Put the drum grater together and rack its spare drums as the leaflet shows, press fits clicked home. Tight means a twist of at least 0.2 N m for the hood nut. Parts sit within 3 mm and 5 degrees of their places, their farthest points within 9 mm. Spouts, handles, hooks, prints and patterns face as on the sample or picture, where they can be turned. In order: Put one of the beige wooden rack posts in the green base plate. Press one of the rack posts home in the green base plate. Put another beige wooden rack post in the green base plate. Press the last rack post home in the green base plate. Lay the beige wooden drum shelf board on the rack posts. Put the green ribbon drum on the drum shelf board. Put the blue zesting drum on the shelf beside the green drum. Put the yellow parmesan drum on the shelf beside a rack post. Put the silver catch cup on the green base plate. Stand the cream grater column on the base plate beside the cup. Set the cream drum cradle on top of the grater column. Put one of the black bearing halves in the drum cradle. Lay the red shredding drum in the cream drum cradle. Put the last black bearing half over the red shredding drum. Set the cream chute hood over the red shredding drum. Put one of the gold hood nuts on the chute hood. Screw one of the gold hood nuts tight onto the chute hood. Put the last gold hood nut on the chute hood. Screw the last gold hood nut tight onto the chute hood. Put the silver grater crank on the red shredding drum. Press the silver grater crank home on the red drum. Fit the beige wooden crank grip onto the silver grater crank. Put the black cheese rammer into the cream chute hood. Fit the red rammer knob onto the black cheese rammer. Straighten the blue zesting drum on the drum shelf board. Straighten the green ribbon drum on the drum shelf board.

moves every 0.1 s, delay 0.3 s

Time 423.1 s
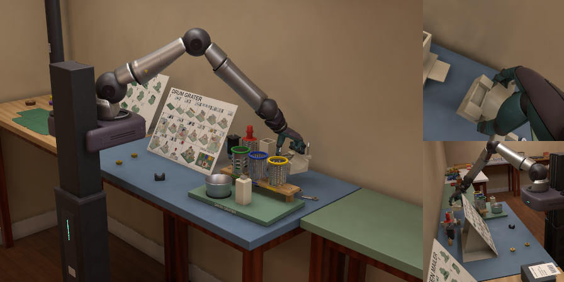C519 R573698767500600500592500539074t516503625i523592625m506592625r490542556l478542551e484585755

R491467488500524500500
R491467488499524500500
R492466489499525500500
R492466489499525500500
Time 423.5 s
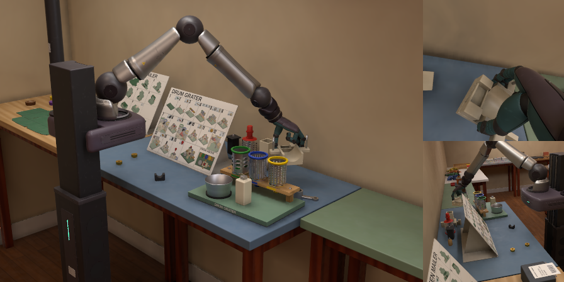C519 R571688763500600500599500511074t516503625i523592625m506592625r490542556l478542551e478577768

R492466489499525500500
R491467488500525500500
R491467488500525500500e484517549
R491468487499525500500t500533497e486520544
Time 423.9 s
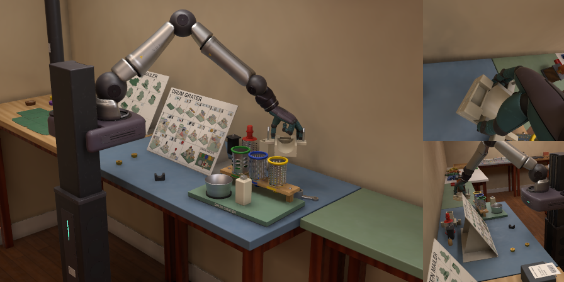C519 R569678759500600500599500483074t516503625i523592625m506592625r490542556l478542551e471576786

R491471486499525500500e489522539
R489476484499525500500
R487482480499524500500
R484489476499524500500
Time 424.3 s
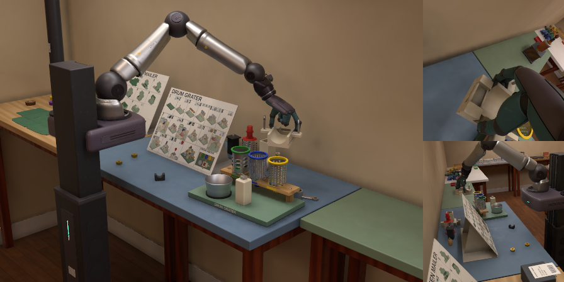C519 R566668756500600500590501457074t515503625i523592625m506592625r490542556l478542551e466581800

R483494473499524500500
R482497472500524500500
R481498472500524500500
R481498472500524500500
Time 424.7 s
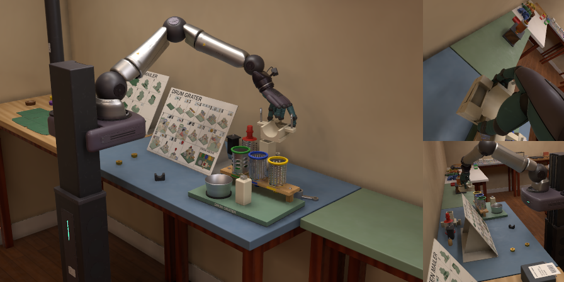C519 R562663749500600500575500434074t515503625i524592625m506592625r490542556l478542551e465587807

R481498472499524500500
R481499472499524500500
R481498472500524500500e511522502
R481498472500524501500e512520499
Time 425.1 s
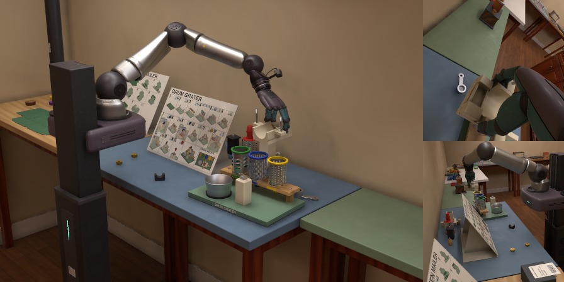C519 R556663740500600500554500416074t515503625i524592625m506592625r490542556l478542551e466593810

R481498472500524501500
R482498472500524500500
R482499472500524500500
R482500473500524500500
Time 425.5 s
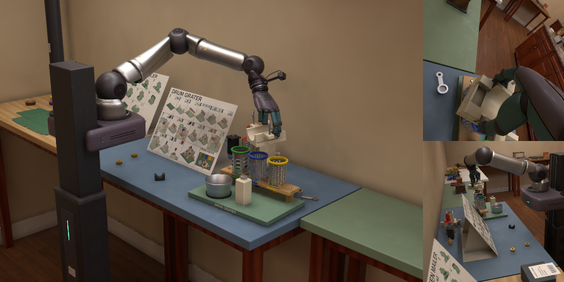C519 R550663732500600500529500404074t515503625i524592625m506592625r490542556l478542551e470599810

R481502473500524501500
R482505474500524500500
R483509475500524500500
R484513476500523500500
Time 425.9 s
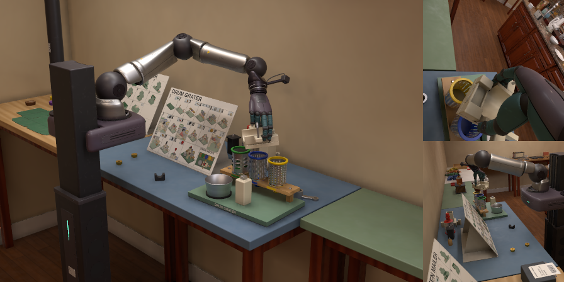C519 R545663723500600500502500400074t515503625i524592625m506592625r490542556l478542551e474604807

R485515477500523501500e518520483
R485516478500523501500e518521482
R485516478500524501500
R484516478500524500500
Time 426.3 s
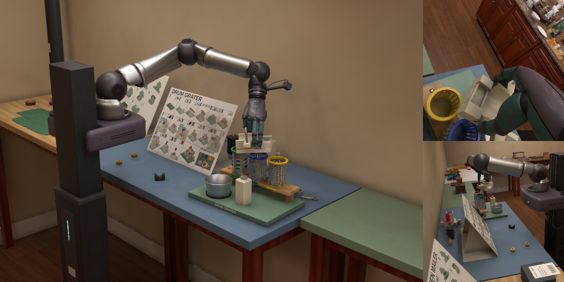C519 R539667715501600500475500403074t515503625i524592625m506592625r490542556l478542551e479609802

R484517478500523500500
R486518480500521500500
R487518483500518501500
R491518488501514500500
